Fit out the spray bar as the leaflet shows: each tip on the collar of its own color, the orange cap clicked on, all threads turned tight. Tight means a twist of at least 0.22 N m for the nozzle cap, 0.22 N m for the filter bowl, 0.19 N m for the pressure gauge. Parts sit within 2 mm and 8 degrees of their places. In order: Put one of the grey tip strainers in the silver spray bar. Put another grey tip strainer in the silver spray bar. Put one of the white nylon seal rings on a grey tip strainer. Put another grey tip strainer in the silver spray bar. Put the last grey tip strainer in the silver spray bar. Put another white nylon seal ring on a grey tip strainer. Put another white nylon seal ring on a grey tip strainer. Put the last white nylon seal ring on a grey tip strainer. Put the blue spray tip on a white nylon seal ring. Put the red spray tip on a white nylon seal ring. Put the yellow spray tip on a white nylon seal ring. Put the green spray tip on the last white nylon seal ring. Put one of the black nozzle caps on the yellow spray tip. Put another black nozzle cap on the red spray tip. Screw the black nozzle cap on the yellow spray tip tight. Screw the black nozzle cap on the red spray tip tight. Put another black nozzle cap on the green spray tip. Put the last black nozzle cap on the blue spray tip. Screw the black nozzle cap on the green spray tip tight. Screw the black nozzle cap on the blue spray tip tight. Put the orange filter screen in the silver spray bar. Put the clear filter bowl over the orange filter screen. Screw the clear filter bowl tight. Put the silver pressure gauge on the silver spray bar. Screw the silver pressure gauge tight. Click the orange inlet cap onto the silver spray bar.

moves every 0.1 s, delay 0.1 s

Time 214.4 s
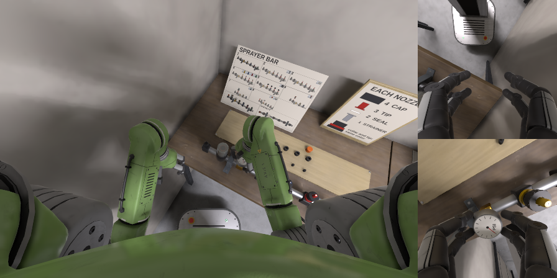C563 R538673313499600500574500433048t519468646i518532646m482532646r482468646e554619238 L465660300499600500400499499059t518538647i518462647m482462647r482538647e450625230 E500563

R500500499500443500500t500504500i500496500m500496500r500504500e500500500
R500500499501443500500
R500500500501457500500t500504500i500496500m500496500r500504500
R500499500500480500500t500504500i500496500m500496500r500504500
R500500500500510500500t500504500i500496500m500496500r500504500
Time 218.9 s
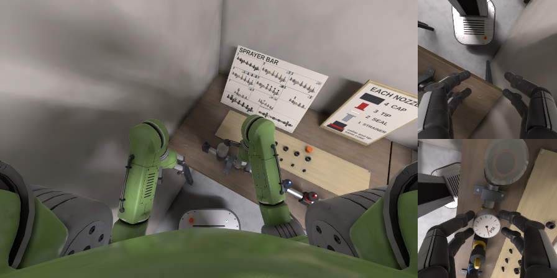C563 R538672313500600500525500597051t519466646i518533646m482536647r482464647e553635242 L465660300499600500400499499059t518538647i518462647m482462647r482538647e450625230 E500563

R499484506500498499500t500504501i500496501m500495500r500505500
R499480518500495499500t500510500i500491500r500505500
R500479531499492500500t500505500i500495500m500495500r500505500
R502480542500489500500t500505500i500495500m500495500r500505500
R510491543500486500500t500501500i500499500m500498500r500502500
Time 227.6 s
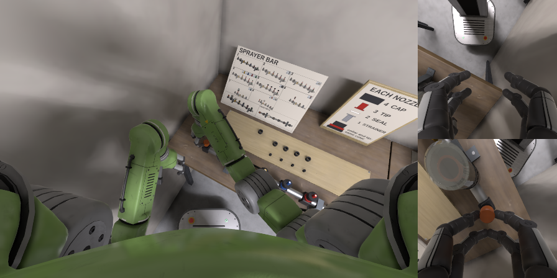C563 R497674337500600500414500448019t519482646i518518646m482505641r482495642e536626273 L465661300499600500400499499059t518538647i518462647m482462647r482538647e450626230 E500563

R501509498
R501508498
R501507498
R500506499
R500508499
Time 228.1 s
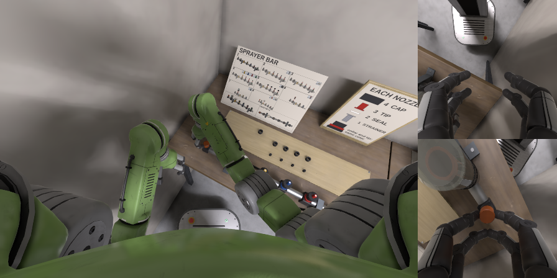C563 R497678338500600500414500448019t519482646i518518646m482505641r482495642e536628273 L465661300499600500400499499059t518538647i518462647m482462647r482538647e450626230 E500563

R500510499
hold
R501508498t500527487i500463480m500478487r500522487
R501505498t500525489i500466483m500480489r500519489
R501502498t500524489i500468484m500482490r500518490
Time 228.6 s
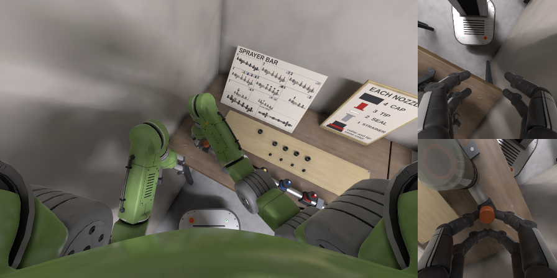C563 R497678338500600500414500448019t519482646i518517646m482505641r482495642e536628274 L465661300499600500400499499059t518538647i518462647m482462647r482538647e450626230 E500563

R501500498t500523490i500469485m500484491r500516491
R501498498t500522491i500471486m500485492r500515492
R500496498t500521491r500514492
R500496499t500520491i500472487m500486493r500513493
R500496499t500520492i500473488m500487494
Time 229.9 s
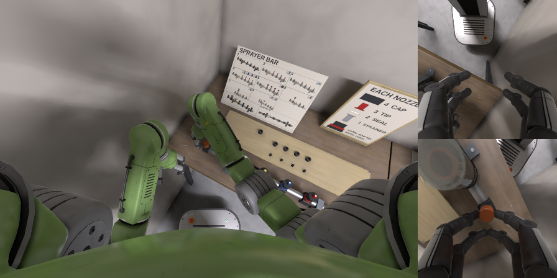C563 R497677337500600500414500448024t519479647i518519647m482507643r482493642e536628272 L465661300499600500400499499059t518538647i518462647m482462647r482538647e450626229 E500563

R501497498t500498500i500502500m500502500r500498500
R501494498t500495499i500506500m500508501r500492501
R501491499t500493500i500507500m500515503r500485503
R501487499t500499500i500501500m500511503r500489503
R499481496500502500500t500496500i500504500m500513503r500487503
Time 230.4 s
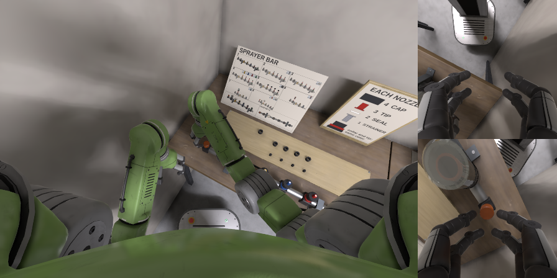C563 R497673337500600500414500449036t519473647i518525647m482519645r482482645e536626273 L465661300499600500400499499059t518538647i518462647m482462647r482538647e450626230 E500563

R500475492500504500500t500492500i500508500m500514502r500485502
R511471484500507500500t500487500i500513500m500516501r500483501
R523471476500510499500t500491500m500512500
R532475472500513499500
R537479471499515500500
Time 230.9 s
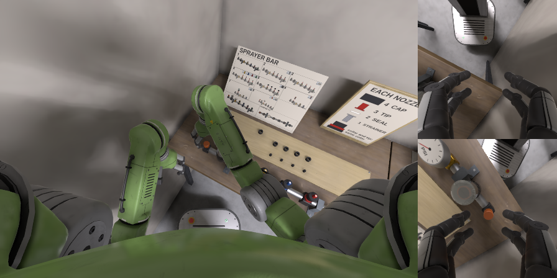C563 R505659328500600501407500462059t519462647i518537647m482537646r482464646e542622265 L465661300500600500400500499059t518538647i518462647m482462647r482538647e450626229 E500563

R540483471499515500500
R541486472499515499500m500501500
R542489474499515499500
R542491475499514499500
R539494477498512499500
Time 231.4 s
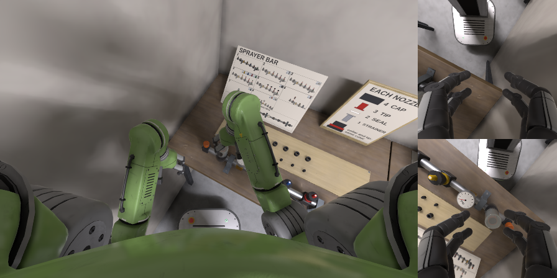C563 R526651315499600501401499488060t519462647i518538647m482538646r482463646e552618247 L465661300500600500400500499059t518538647i518462647m482462647r482538647e450626230 E500563

R536496481499509499500e508486472 Le500501500
R528499487499506499500
R520501493499504499500
R511502497
hold
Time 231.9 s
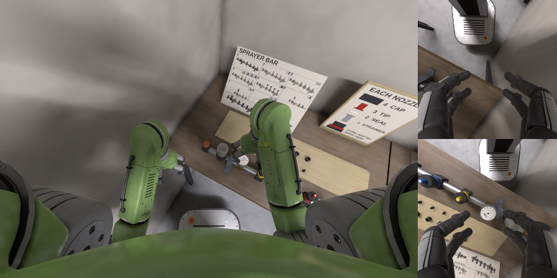C563 R539651309499600500400499499060t519462647i518538647m482538646r482463646e554615238 L465661300499600500400499499059t518538647i518462647m482462647r482538647e450626230 E500563

hold
hold
hold
hold
hold
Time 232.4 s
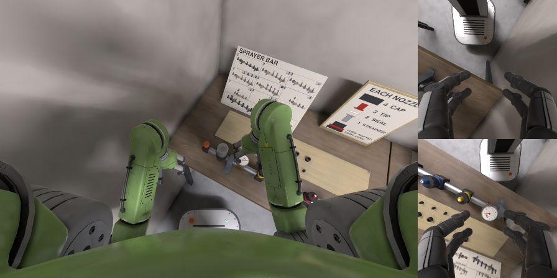C563 R540651309500600500400500499060t519462647i518538647m482538646r482463646e554615238 L465661300499600500400499499059t518538647i518462647m482462647r482538647e450626230 E500563

hold
hold
hold
hold
hold
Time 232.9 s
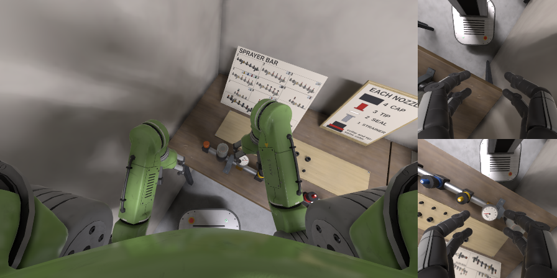C563 R540651309500600500400500499060t519462647i518538647m482538646r482463646e554615238 L465661300499600500400499499059t518538647i518462647m482462647r482538647e450626230 E500563

done
